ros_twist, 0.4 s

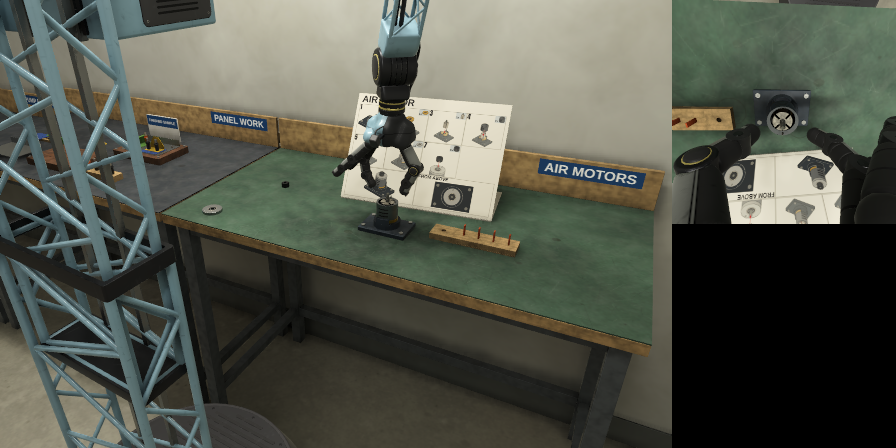R 534 -267 126, 1 4 -100, -2 100 4, 63, tips 0 -44 175, 30 125 157, 0 42 178, -30 121 160. Camera -506 -778 625, 75 47 -47, 53 -85 -2

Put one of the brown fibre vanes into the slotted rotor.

twist: {linear: {x: 0.011, y: -0.083, z: 0.038}, angular: {x: 0.03, y: -0.01, z: 0.02}}
gripper: {position: 0.042}
thumb: {thumb_x: 0.000, thumb_y: 0.029, thumb_z: 0.000}
index: {index_x: 0.000, index_y: 0.000, index_z: 0.000}
middle: {middle_x: 0.000, middle_y: -0.030, middle_z: 0.000}
ring: {ring_x: 0.000, ring_y: 0.004, ring_z: -0.003}
